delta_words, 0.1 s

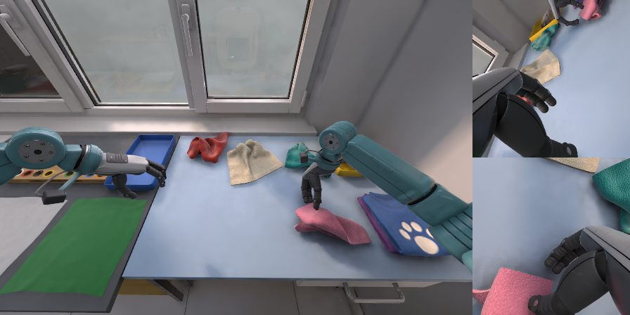R 237 469 300, -1 76 -65, 1 65 76, 46, tips 15 16 124, 21 77 125, 4 77 125. L -244 381 286, 7 100 5, -86 8 -50, 60, tips 15 -9 124, 21 -84 125, 4 -84 125. Base. Head 0 43. Camera 1219, 0 68 73, 100 0 0

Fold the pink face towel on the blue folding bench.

R left 1 down 3 near 1 tipaway 0 close 1t500501500i500500500m500500500 L right 0t500500500i500500500m500500500 B500500500
